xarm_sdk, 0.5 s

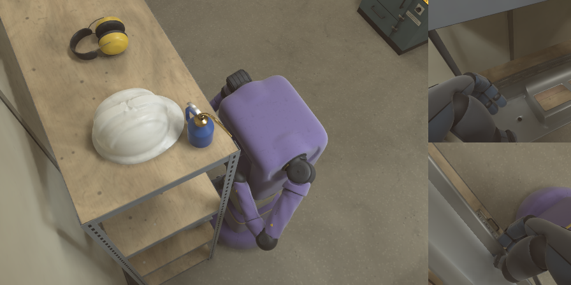R 294 -391 689, 86 19 -48, -49 -1 -87, 0, tips 15 43 102, 26 52 109, 7 52 109. L 300 17 1040, -20 -45 -87, -98 2 21, 36, tips 17 -14 106, 26 -66 107, 7 -66 107. Camera 702 576 2762, -26 -38 -89, -88 48 5
right.set_servo_cartesian([294.2, -391.1, 688.7, -118.7, 5.0, -80.0])
right.set_gripper_position(0)
right.move_thumb(15.1, 42.6, 101.7)
right.move_index(26.3, 52.0, 108.5)
right.move_middle(7.2, 52.1, 108.5)
left.set_servo_cartesian([300.4, 17.1, 1040.3, 166.4, -26.4, -84.7])
left.set_gripper_position(373)
left.move_thumb(16.6, -14.0, 105.5)
left.move_index(26.3, -65.9, 106.6)
left.move_middle(7.2, -65.9, 106.6)

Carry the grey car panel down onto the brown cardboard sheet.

right.set_servo_cartesian([314.9, -391.3, 677.9, -118.1, 5.2, -79.9])
right.move_thumb(21.1, 64.9, 87.0)
right.move_index(26.3, 24.1, 90.3)
right.move_middle(7.2, 33.6, 98.5)
left.set_servo_cartesian([300.4, 17.3, 1040.3, 166.3, -26.5, -84.8])
left.set_gripper_position(372)
left.move_thumb(16.6, -13.5, 105.3)
left.move_index(26.3, -65.4, 106.4)
